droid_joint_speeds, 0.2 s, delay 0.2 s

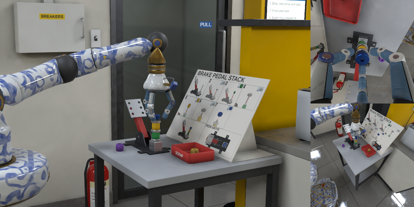R joints -50 80 -102 64 87 105 172, 609 188 971, 0 1 -100, -99 13 0, 42, tips 0 -28 146, 24 15 146, -26 15 147. Torso joints 511. Camera 172 -1291 1271, 28 95 -16, 96 -28 0

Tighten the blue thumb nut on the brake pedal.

[-0.02, -0.18, 0.27, 0.03, -0.25, -0.18, -2.17, 0.70, 0.000, 0.000, 0.000, 0.000, 0.000, 0.000, 0.000, 0.000, 0.000, -0.002]
